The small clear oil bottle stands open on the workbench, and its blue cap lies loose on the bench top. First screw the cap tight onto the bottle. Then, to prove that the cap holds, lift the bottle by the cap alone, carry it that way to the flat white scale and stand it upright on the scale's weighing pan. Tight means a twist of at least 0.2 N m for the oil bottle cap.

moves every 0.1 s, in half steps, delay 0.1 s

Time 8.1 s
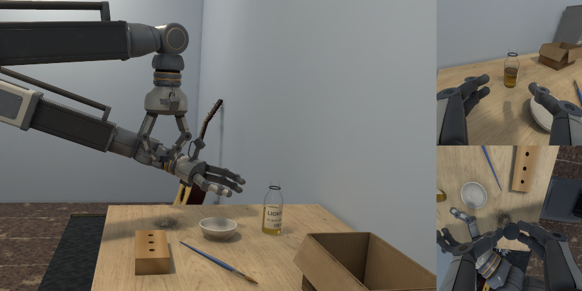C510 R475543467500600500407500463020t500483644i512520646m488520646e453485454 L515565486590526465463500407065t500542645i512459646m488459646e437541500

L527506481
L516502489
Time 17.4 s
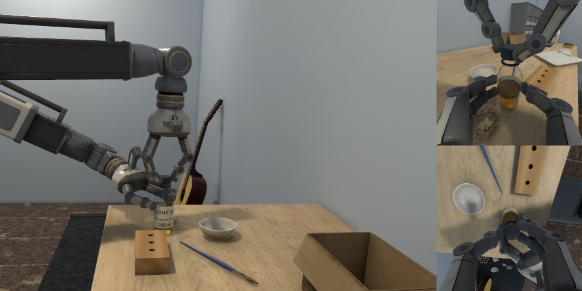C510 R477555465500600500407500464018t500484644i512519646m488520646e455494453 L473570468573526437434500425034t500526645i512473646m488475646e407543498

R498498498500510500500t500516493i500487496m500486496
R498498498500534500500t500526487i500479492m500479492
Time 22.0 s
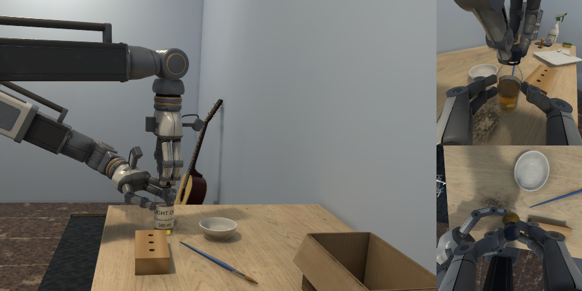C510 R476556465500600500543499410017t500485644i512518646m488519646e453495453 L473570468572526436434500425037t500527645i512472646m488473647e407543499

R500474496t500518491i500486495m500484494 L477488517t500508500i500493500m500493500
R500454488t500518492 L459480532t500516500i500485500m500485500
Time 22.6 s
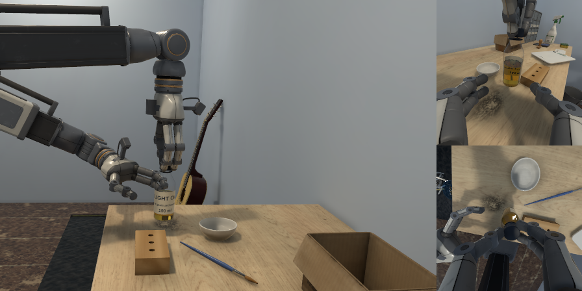C510 R476545461500600500544500410017t500485644i512519646m488519646e454486449 L463566477572526436434500425074t500546645i512455646m488455646e398539505

R512456396498526500500 L467476527
R512470392498526500500 L475478519
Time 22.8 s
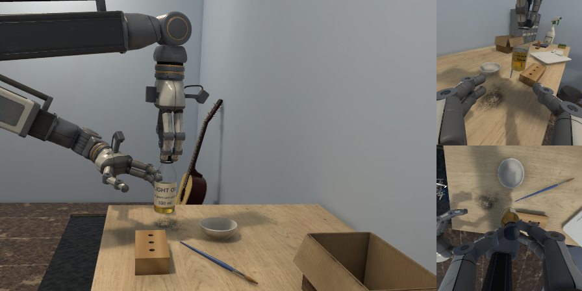C510 R478538452500600500536500407017t500485644i512519646m488519646e454481441 L459563481572526436434500425079t500549645i512453646m488452647e395537507

R514476390498526500500 L481482515
R514482388498526500500
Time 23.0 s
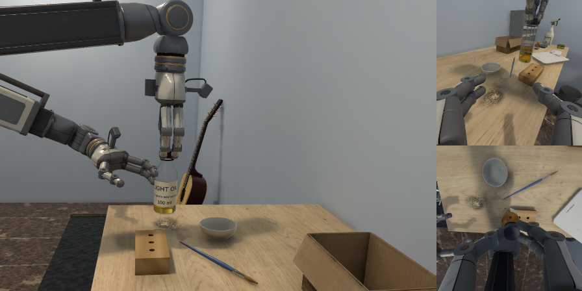C510 R479535441500600499528499404017t500485644i512519646m488519646e455478432 L456561483572526436434500425080t500549645i512453646m488452647e392535509

R516486389498524500500 L496496502
R514492388498524500500
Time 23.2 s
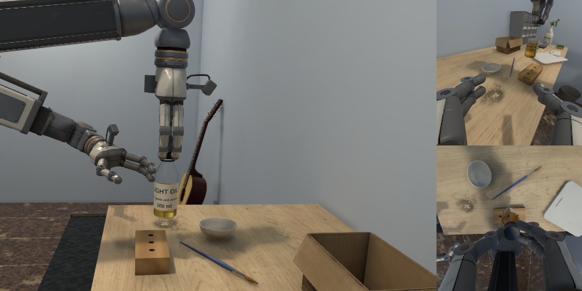C510 R481534430500600499519499402017t500485644i512519646m488519646e456477423 L455560484572526436434500425080t500549645i512453646m488452647e391534510

R514494388498524500500
R514498388498526500500
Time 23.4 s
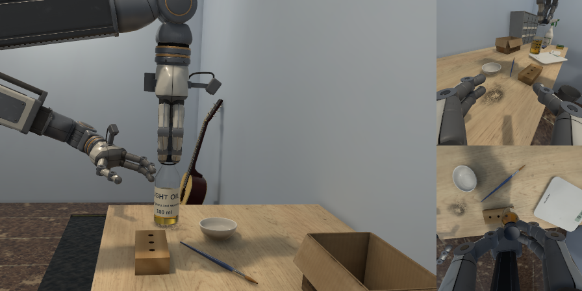C510 R482533419500600499510499401017t500485644i512519646m488519646e458476414 L455560484572526436434500425080t500549645i512453646m488452647e391534510

R514502390498526500500
R514508390498526500500
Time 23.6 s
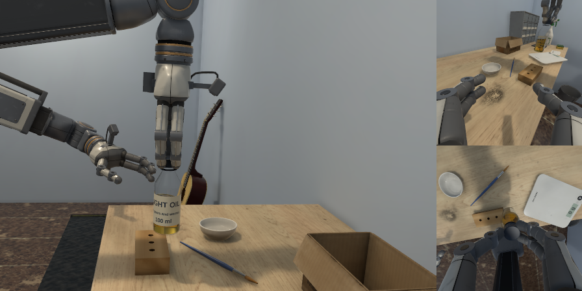C510 R484533408500600498502498400017t500485644i512519646m488519646e459476405 L455560484572526436434500425080t500549645i512453646m488452647e391534510

R514510390498524500500
R514516390498526500500
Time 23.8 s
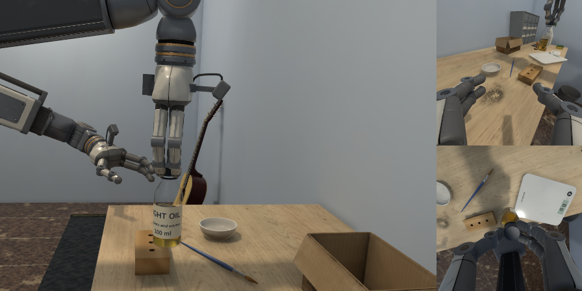C510 R485534397500600498493498400017t500485644i512519646m488519646e460477396 L455560484572526436434500425080t500549645i512453646m488452647e391534510

R514522394498526500500t500516493i500487496
R514530406498522500500
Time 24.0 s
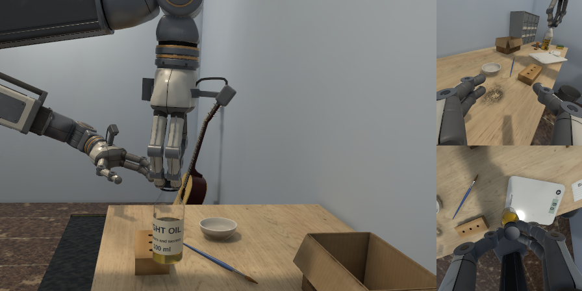C510 R487536386499600498484498401017t500485644i512519646m488519646e462478387 L455560484572526436434500425080t500549645i512453646m488452647e391534510

R511536420498516500500
R506538442500510500500
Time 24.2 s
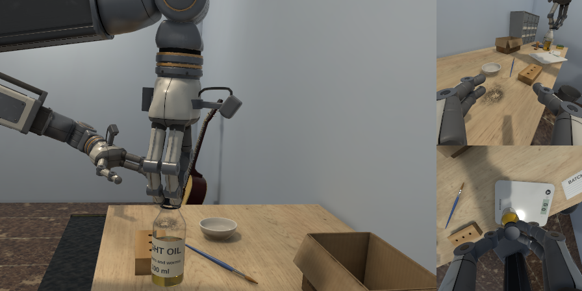C510 R488539376499600498476497403017t500485644i512519646m488519646e464481379 L455560484572526436434500425080t500549645i512453646m488452647e391534510

R504540460
R501534478
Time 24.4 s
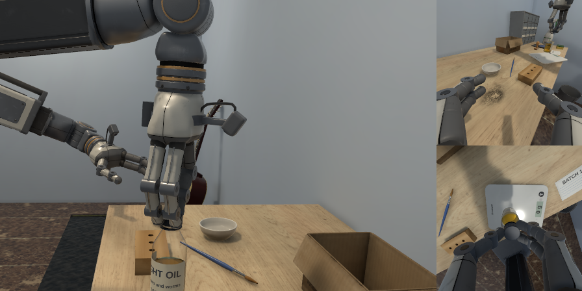C510 R489543369499600498472497404017t500485644i512519646m488519646e465485373 L455560484572526436434500425080t500549645i512453646m488452647e391534510

R500528490498500498500
R498514498
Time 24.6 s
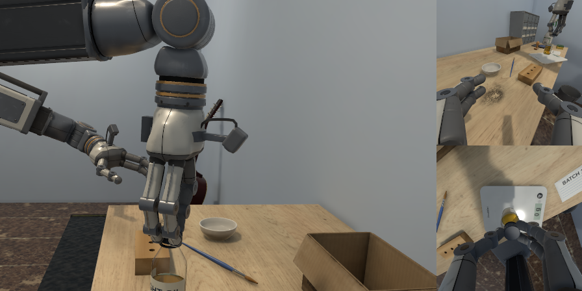C510 R489547366499600498471498404017t500485644i512519646m488519646e465488371 L455560484572526436434500425080t500549645i512453646m488452647e391534510

hold
hold
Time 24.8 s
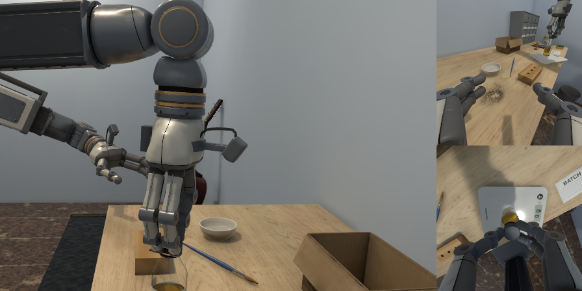C510 R490549366499600497471497404017t500485644i512519646m488519646e465490371 L455560484572526436434500425080t500549645i512453646m488452647e391534510

hold
hold
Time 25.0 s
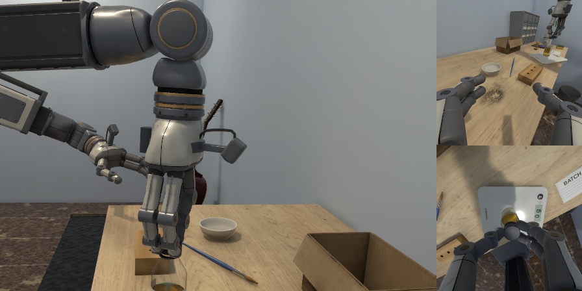C510 R489549366499600497471497404017t500485644i512519646m488519646e464490371 L455560484572526436434500425080t500549645i512453646m488452647e391534510

hold
hold
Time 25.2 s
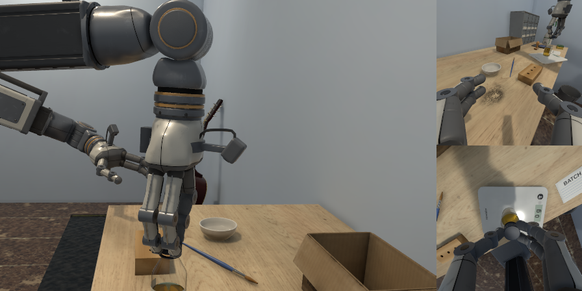C510 R489549366499600497471497404017t500485644i512519646m488519646e464490371 L455560484572526436434500425080t500549645i512453646m488452647e391534510

hold
R498498502
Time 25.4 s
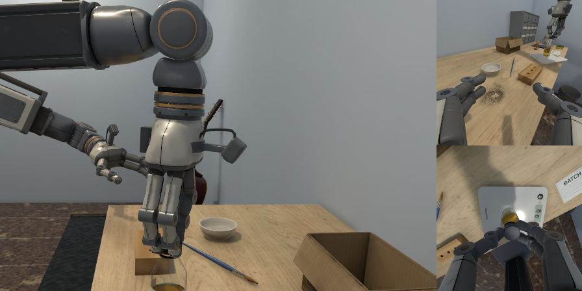C510 R489549366499600497471497404017t500485644i512519646m488519646e464490371 L455560484572526436434500425080t500549645i512453646m488452647e391534510

R498502502
R500506500
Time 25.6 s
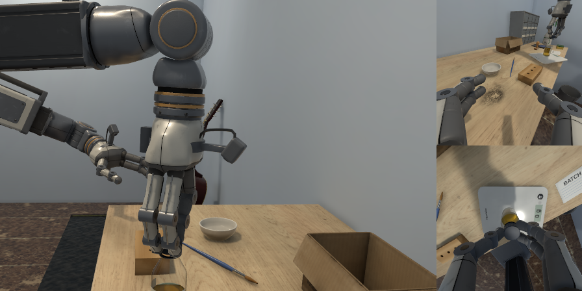C510 R489549366499600497471497404017t500485644i512519646m488519646e464490371 L455560484572526436434500425080t500549645i512453646m488452647e391534510

R500508500
R498508500
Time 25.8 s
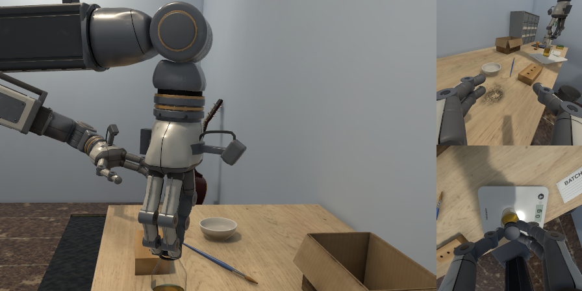C510 R490550366499600497471497404017t500485644i512519646m488519646e464491371 L455560484572526436434500425080t500549645i512453646m488452647e391534510

R498506500
R498496500
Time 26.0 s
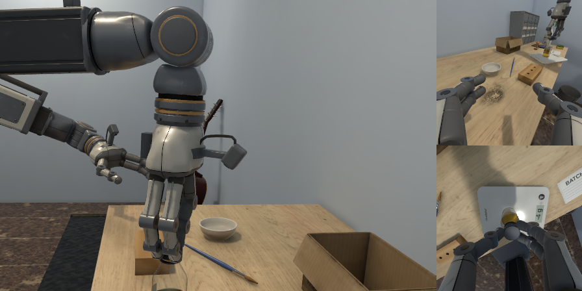C510 R490551366499600497471497404017t500485644i512519646m488519646e465491371 L455560484572526436434500425080t500549645i512453646m488452647e391534510

hold
hold
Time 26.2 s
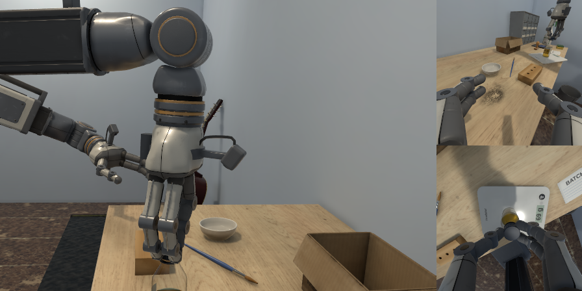C510 R490551366499600497471497404017t500485644i512519646m488519646e465491372 L455560484572526436434500425080t500549645i512453646m488452647e391534510

hold
hold
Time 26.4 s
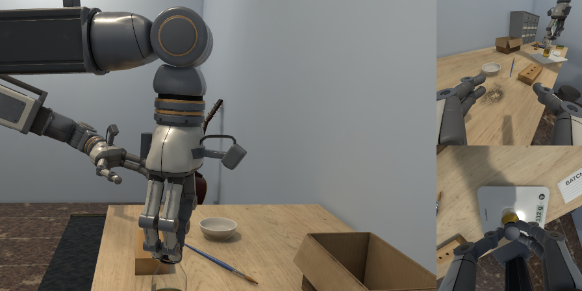C510 R490551366499600497471497404017t500485644i512519646m488519646e465491372 L455560484572526436434500425080t500549645i512453646m488452647e391534510

hold
Rt500514494i500488496m500487496
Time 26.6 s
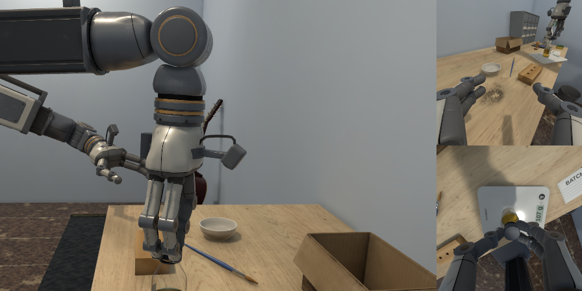C510 R490551366499600497471497404017t500485644i512519646m488519646e465491372 L455560484572526436434500425080t500549645i512453646m488452647e391534510

R498498500t500506498i500495499m500495499
Rt500499500i500501500m500501500
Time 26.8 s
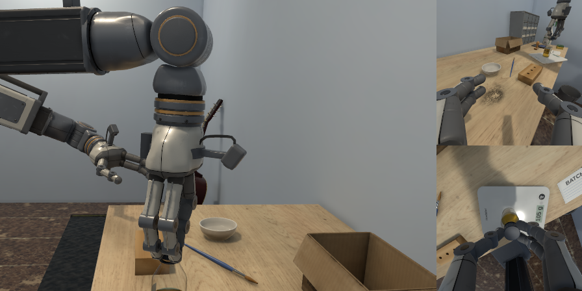C510 R490551366499600497471497404017t500485644i512519646m488519646e464491372 L455560484572526436434500425080t500549645i512453646m488452647e391534510

Rt500498500i500502500m500502500
Rt500497500i500503500m500503500
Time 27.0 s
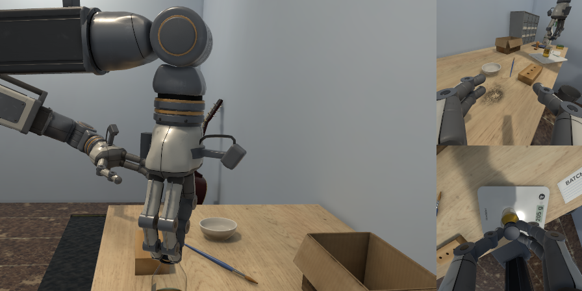C510 R489551366499600497471497404019t500483645i512519647m488520647e464491372 L455560484572526436434500425080t500549645i512453646m488452647e391534510

Rt500497500i500504500m500504500
Rt500497500
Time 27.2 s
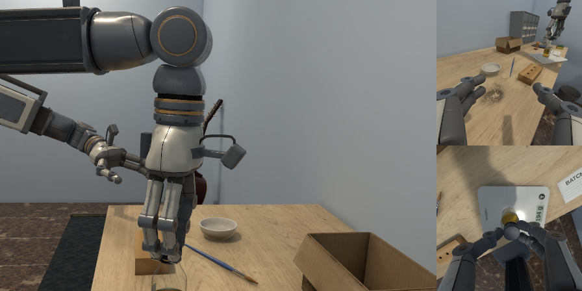C510 R489551366499600497471497404022t500482645i512521647m488522647e464491372 L455560484572526436434500425080t500549645i512453646m488452647e391534510

Ri500502500m500501500
Rt500498500
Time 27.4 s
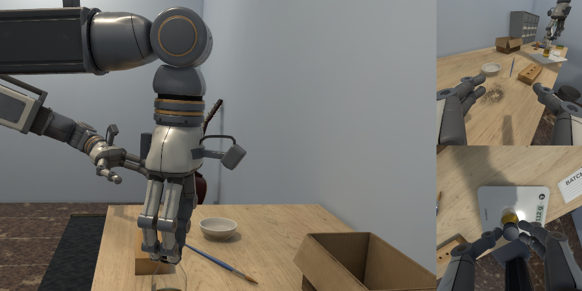C510 R489551366499600497471497404027t500480645i512523647m488524647e464491372 L455560484572526436434500425080t500549645i512453646m488452647e391534510

R498486500t500488501i500509500m500508500
R498470500t500485501i500512500m500511500
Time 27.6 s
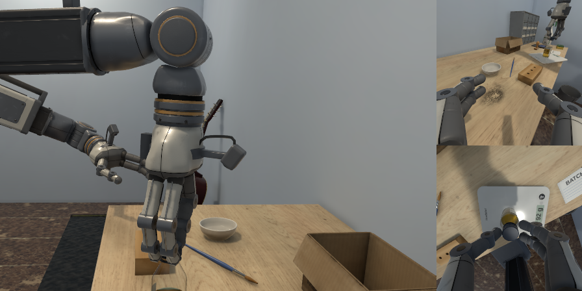C510 R489551366499600497471497404028t500479645i512524647m488524647e464491372 L455560484572526436434500425080t500549645i512453646m488452647e391534510

R498446500
R498426500
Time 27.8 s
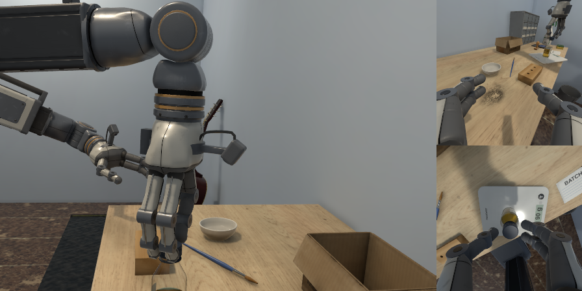C510 R489549366499600497471497404042t500470645i512530647m488530647e464489372 L455560484572526436434500425080t500549645i512453646m488452647e391534510

R498420500
R498428500
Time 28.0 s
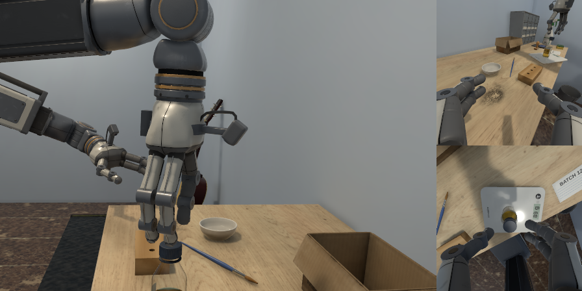C510 R489542366499600497471497404053t500465646i512535647m488534647e464484372 L455560484572526436434500425080t500549645i512453646m488452647e391534510

R498448500t500499500
R498466498
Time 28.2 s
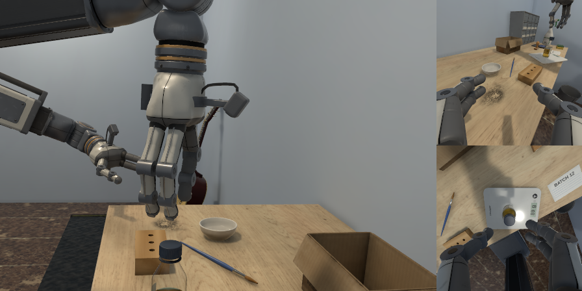C510 R489535366500600497471497404054t500464646i512536647m488535647e465478372 L455560484572526436434500425080t500549645i512453646m488452647e391534510

R500482498
hold
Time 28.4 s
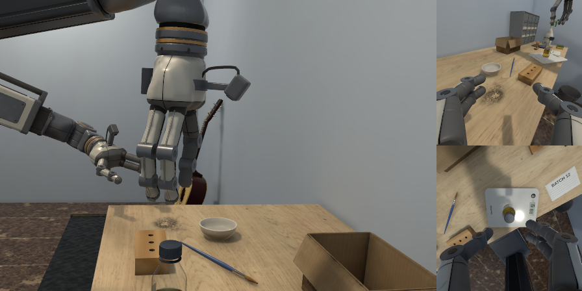C510 R489531366500600497471497404054t500464646i512536647m488535647e465475371 L455560484572526436434500425080t500549645i512453646m488452647e391534510

hold
hold
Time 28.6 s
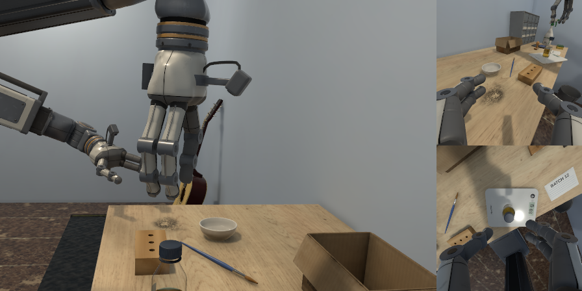C510 R490530366499600497471497404054t500464646i512536647m488535647e465474371 L455560484572526436434500425080t500549645i512453646m488452647e391534510

hold
hold
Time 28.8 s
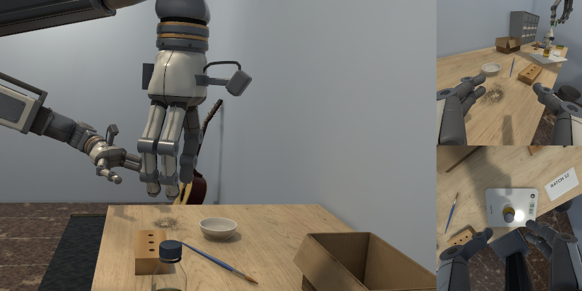C510 R490530366499600497471497404055t500464646i512536647m488535647e465474371 L455560484572526436434500425080t500549645i512453646m488452647e391534510

hold
hold
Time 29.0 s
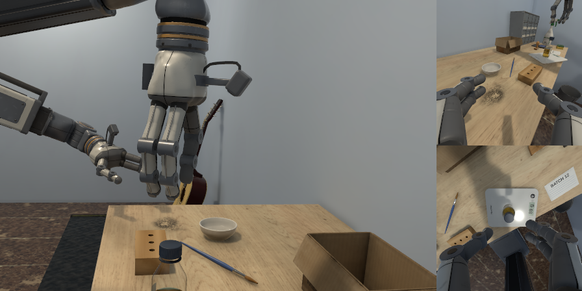C510 R490531366499600497471497404055t500464646i512536647m488535647e465474371 L455560484572526436434500425080t500549645i512453646m488452647e391534510

hold
hold
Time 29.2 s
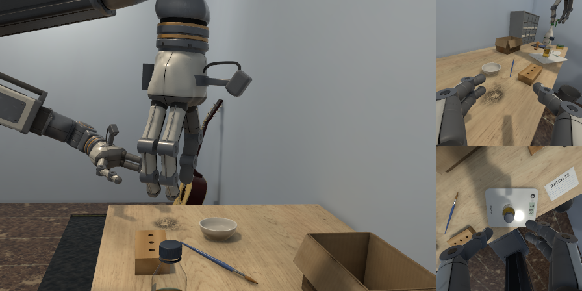C510 R490531366499600497471497404055t500464646i512536647m488535647e465474371 L455560484572526436434500425080t500549645i512453646m488452647e391534510

hold
hold
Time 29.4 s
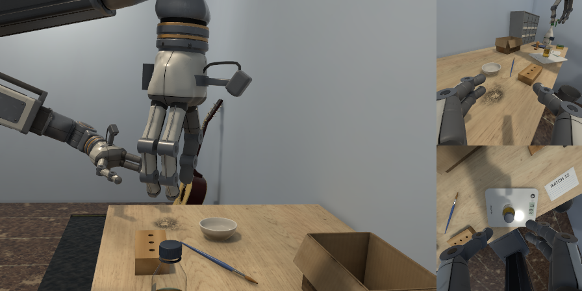C510 R490531366499600497471497404055t500464646i512536647m488535647e465474371 L455560484572526436434500425080t500549645i512453646m488452647e391534510

done
